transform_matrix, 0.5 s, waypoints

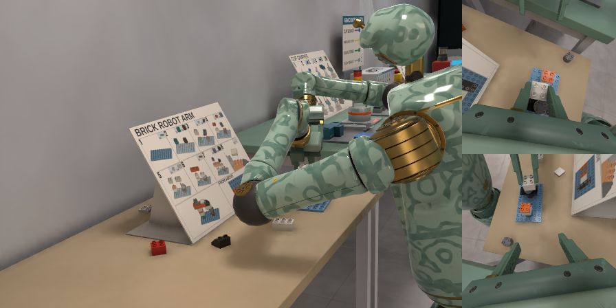R 525 -280 882, -19 54 -82, 94 34 0, 77. L 467 -113 862, 11 -62 -78, -98 -17 0, 31. Base. Camera -26 1174 1230, 47 -85 -23, -88 -48 -5
right matrix: -0.278 0.941 -0.193 0.525 0.774 0.339 0.535 -0.280 0.569 -0.001 -0.822 0.882; gripper: 0.077
left matrix: 0.137 -0.985 0.108 0.467 -0.766 -0.175 -0.619 -0.113 0.628 0.002 -0.778 0.862; gripper: 0.031
base: 0.000 0.000 0.000

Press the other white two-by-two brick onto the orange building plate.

right matrix: -0.278 0.941 -0.193 0.524 0.774 0.338 0.536 -0.280 0.569 0.000 -0.822 0.882
left matrix: 0.081 -0.994 0.068 0.449 -0.769 -0.106 -0.630 -0.154 0.634 -0.002 -0.773 0.846; gripper: 0.028
